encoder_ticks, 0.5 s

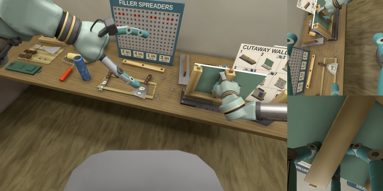R joints 75 60 -115 114 11 -86 52, 587 -395 196, 91 -29 -31, 30 95 0, 43, tips 0 -36 147, 22 14 145, -22 15 145. L joints 78 41 -48 128 -114 90 -111, 423 38 440, 22 -71 -67, -97 -20 -10, 142, tips 0 82 147, 71 -41 147, -71 -41 147. Torso joints 461. Base. Head 0 52. Camera 101 -1 690, 62 0 -79, 0 -100 0
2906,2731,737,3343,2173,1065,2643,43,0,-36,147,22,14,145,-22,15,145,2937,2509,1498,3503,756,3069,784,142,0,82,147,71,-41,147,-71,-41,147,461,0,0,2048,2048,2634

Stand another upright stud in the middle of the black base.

2880,2717,739,3319,2156,1063,2661,27,0,-17,141,23,3,144,-22,3,142,2937,2509,1498,3502,756,3069,784,142,0,82,147,71,-41,147,-71,-41,147,461,0,0,2048,2047,2634
